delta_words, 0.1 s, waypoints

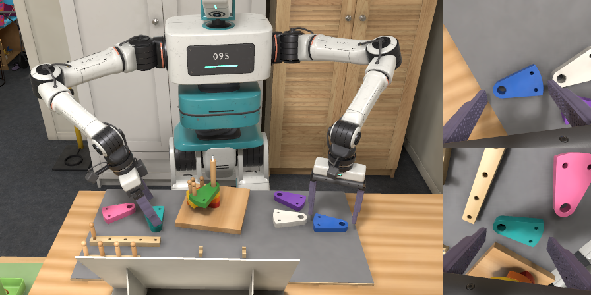R -209 821 983, 32 94 11, -32 0 95, 108. L 300 825 957, 0 100 0, -95 0 32, 108. Base. Camera 1681, -1 53 85, 100 1 0

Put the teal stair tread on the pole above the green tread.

R left 1 down 12 tipaway 0 L left 1 B500500500
